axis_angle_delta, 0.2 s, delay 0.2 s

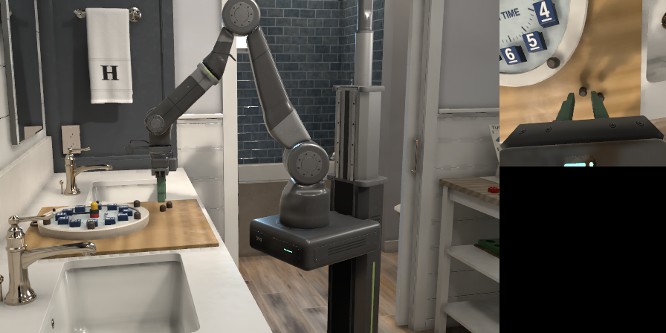R 371 -278 957, 0 0 -100, -52 -86 0, 31. Base. Camera 1070 1091 1315, -59 -79 -17, -80 60 0

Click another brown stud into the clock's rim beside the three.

position: 0.0 0.0 -0.4
base: 0.0 0.0 0.0
